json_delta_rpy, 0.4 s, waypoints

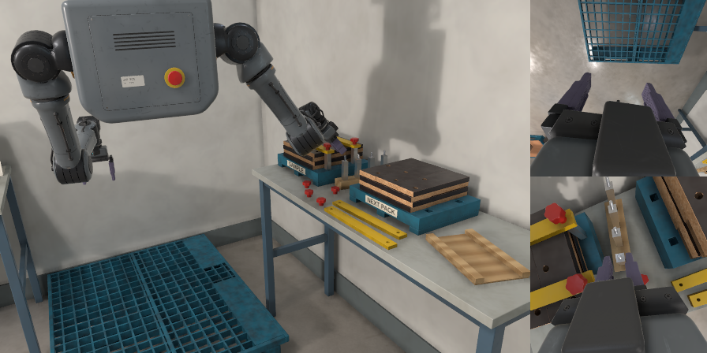R 353 -721 1015, -3 -64 -77, -100 4 0, 26. L 525 214 977, 0 0 -100, 0 -100 0, 94. Base. Camera -1128 45 1501, 90 -27 -34, -30 -95 -5

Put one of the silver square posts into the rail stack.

{"right": {"position": {"x": -1.1, "y": -16.7, "z": -32.1}, "rotation": {"roll": -0.1, "pitch": -0.1, "yaw": 0.0}}, "left": {"position": {"x": 0.0, "y": -0.3, "z": 0.0}}, "base": {"forward": 0.0, "left": -0.1, "turn_left": 0.0}}
